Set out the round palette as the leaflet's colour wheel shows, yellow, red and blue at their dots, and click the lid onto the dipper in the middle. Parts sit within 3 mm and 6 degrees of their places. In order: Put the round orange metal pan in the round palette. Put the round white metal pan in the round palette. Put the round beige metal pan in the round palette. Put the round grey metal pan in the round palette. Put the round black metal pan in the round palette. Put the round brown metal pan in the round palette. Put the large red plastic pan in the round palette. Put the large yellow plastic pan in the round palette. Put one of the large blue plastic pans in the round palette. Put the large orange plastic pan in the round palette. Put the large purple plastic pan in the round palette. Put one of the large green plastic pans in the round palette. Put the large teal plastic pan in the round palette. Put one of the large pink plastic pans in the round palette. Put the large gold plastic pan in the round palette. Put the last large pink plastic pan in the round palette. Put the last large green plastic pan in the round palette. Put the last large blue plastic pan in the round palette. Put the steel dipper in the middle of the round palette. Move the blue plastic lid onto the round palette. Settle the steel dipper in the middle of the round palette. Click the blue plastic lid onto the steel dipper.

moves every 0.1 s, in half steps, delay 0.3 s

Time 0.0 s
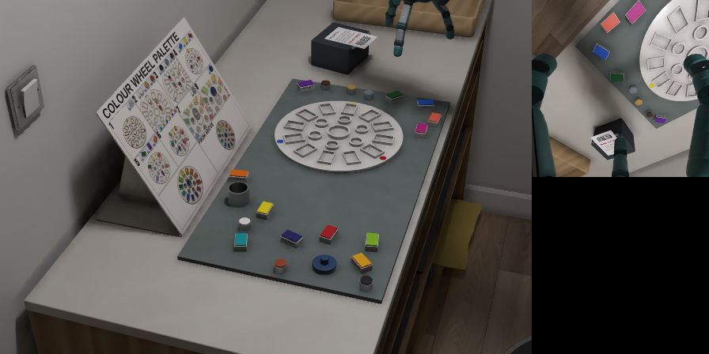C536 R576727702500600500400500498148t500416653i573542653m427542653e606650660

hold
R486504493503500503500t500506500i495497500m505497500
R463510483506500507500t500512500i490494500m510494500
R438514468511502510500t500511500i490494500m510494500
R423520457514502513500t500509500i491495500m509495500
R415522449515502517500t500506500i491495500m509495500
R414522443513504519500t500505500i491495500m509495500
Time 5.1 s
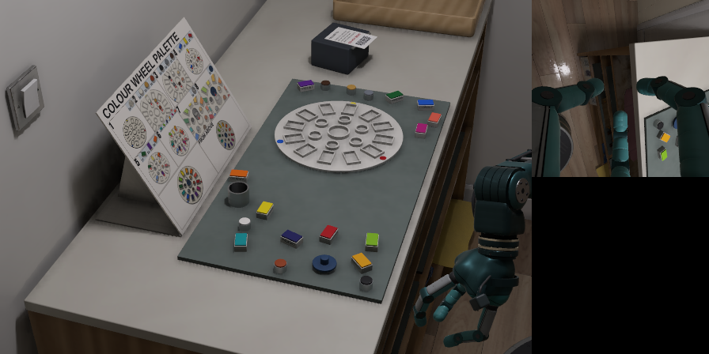C536 R562754503447585497447470579044t500469652i526515653m474515653e630704564

B500500496
B500500484
B500500466
R497500505 B500500450
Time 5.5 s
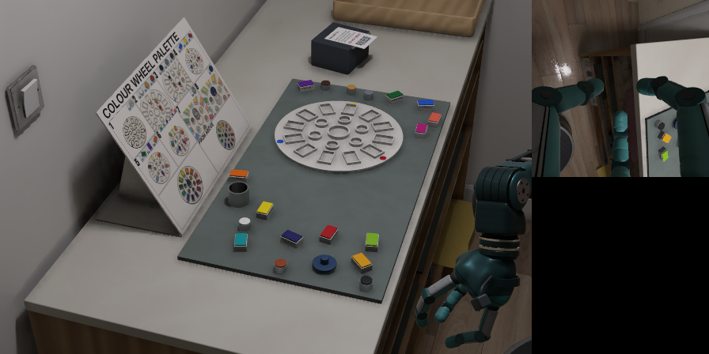C536 R562754502447585497447470580044t500469652i526515653m474515653e630704564

B500500440
B500500434
B500500434
R500500500500502500500 B500500440
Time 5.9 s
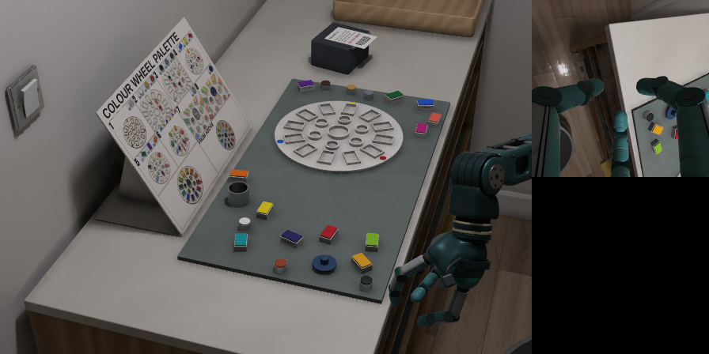C536 R551754518447585503456470585044t500469652i526515653m474515653e627704570

B500500450
R501500497500500500500 B500500464
B500500481
B505500495
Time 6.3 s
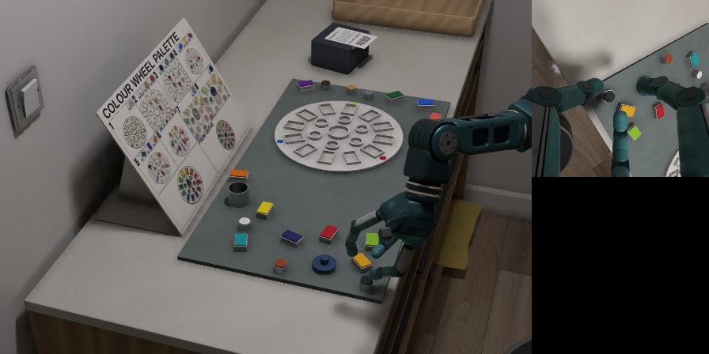C536 R537754546449585513474470592044t500469652i526515653m474515653e621704583

R502498496 B516500501
B531500502
B545500501
B553500500
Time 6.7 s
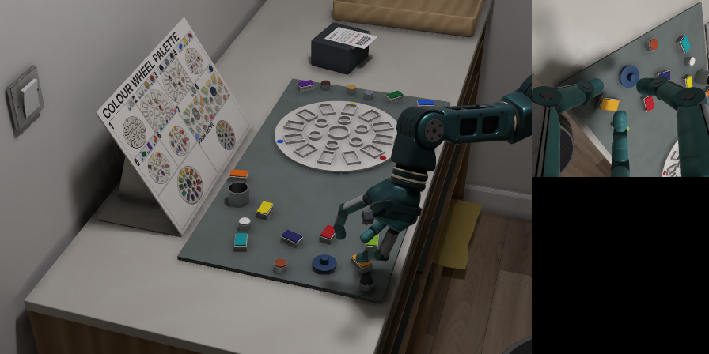C536 R534753554449585515479470593044t500469652i526515653m474515653e619704588

B555500500
B552500500
B544500500
R508496497 B531500500
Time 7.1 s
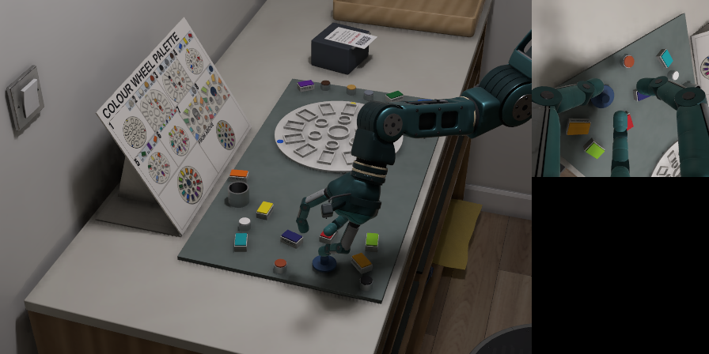C536 R514754560450585515478470593044t500469652i526515653m474515653e603704594

B515500500
hold
hold
hold
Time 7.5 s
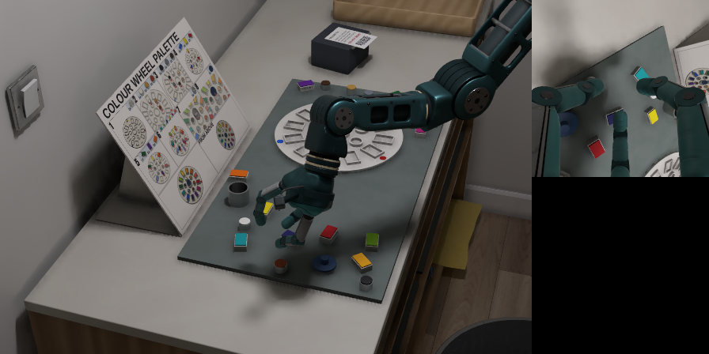C536 R498754566450585515478471593044t500469652i526515653m474515653e585704600

hold
hold
hold
hold
